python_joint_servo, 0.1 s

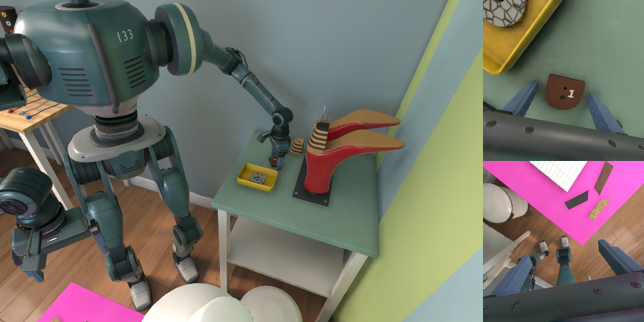R joints 52 50 -66 121 -113 97 -115, 370 -192 200, 0 0 -100, 0 -100 0, 110. L joints -51 47 27 97 57 -65 -126, 157 544 13, 0 1 -100, -93 38 1, 82. Torso joints 449. Base. Camera 802 -69 731, -64 43 -64, 54 84 3
right.servo_j([0.915, 0.867, -1.144, 2.109, -1.972, 1.692, -2.014])
right.gripper.move(0.110)
left.servo_j([-0.887, 0.822, 0.463, 1.691, 0.991, -1.126, -2.191])
left.gripper.move(0.082)
torso.move(0.449)
base.move(0.000, 0.000, 0.000)

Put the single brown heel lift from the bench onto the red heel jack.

left.servo_j([-0.883, 0.826, 0.462, 1.683, 1.002, -1.126, -2.204])
left.gripper.move(0.042)
